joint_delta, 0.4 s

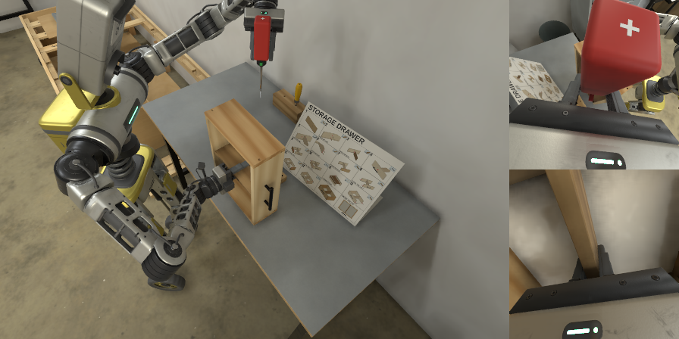R joints 66 34 -116 115 -55 -57 29, 435 21 190, 75 66 0, 0 0 100, 15. L joints 105 40 -62 68 127 -99 -42, 478 155 543, -1 -73 -69, -100 1 0, 42. Torso joints 477. Base. Camera 521 -593 1001, -5 60 -80, 100 8 0

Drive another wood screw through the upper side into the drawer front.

R499500500499499500500485 L534382478525471599621460 B500500500
